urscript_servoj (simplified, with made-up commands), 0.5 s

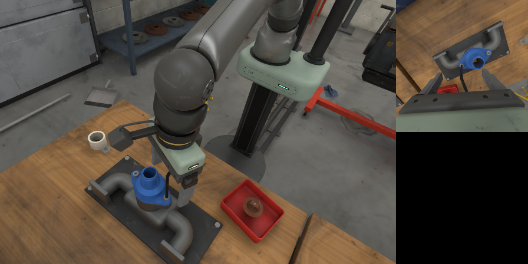R joints -7 59 -1 47 -1 71 -152, 752 77 185, 7 -2 -100, -36 -93 0, 96. Torso joints 593. Base. Camera 944 229 583, -60 -33 -73, -58 81 11
servoj([-0.1232, 1.0273, -0.0129, 0.8122, -0.0225, 1.2372, -2.6497])
rq_move(33)
set_torso([0.593])
set_base([0.000, 0.000, 0.0000])

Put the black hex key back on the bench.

servoj([-0.1114, 1.1293, -0.0766, 0.6033, 0.1240, 1.4279, -1.9813])
set_base([0.000, 0.000, 0.0001])
